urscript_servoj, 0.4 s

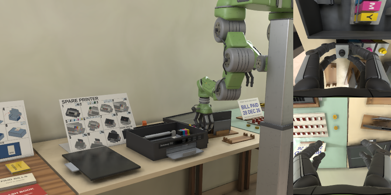R joints 29 -10 86 37 120 148 1, 467 -408 286, 0 0 -100, 0 100 0, 99, tips 19 -58 146, 18 58 146, -18 57 147, -18 -57 146. L joints -25 -41 63 71 38 -114 -118, 349 70 88, 0 0 -100, 100 -2 0, 27, tips 19 21 146, 18 -22 146, -18 -21 146, -18 21 146. Torso joints 818. Base. Camera -897 1309 567, 81 -55 -17, -56 -83 0
servoj([0.4997, -0.1707, 1.4973, 0.6444, 2.0925, 2.5854, 0.0227]) # right
rq_move(54) # right
set_thumb([0.019, -0.058, 0.146]) # right
set_index([0.018, 0.058, 0.146]) # right
set_middle([-0.018, 0.057, 0.147]) # right
set_ring([-0.018, -0.057, 0.146]) # right
servoj([-0.4417, -0.7111, 1.1018, 1.2467, 0.6612, -1.9954, -2.0590]) # left
rq_move(201) # left
set_thumb([0.019, 0.021, 0.146]) # left
set_index([0.018, -0.022, 0.146]) # left
set_middle([-0.018, -0.021, 0.146]) # left
set_ring([-0.018, 0.021, 0.146]) # left
set_torso([0.818])
set_base([0.000, 0.000, 0.0000])

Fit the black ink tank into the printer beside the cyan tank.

servoj([0.4993, -0.1688, 1.4958, 0.6436, 2.0926, 2.5851, 0.0233]) # right
rq_move(55) # right
set_index([0.018, 0.058, 0.147]) # right
set_ring([-0.018, -0.058, 0.146]) # right
servoj([-0.4417, -0.7073, 1.0988, 1.2439, 0.6590, -1.9924, -2.0608]) # left
rq_move(227) # left
set_thumb([0.019, 0.022, 0.146]) # left
set_index([0.018, -0.023, 0.146]) # left
set_middle([-0.018, -0.022, 0.146]) # left
set_ring([-0.018, 0.022, 0.146]) # left
set_base([0.000, 0.000, -0.0002])
